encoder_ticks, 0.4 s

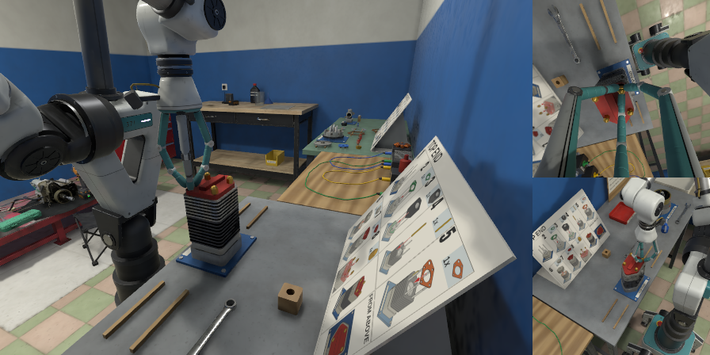R joints 152 33 -113 132 -47 72 133, 267 -44 186, 0 0 -100, -63 78 0, 9, tips 0 -11 199, 9 6 199, -9 6 199. Torso joints 259. Camera 612 -451 392, -37 86 -36, 92 39 -2
3777,2426,768,3546,1508,2868,3564,9,0,-11,199,9,6,199,-9,6,199,259

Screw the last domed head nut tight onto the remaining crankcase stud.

3742,2436,811,3538,1495,2901,3421,7,0,-12,199,10,6,199,-10,6,199,259
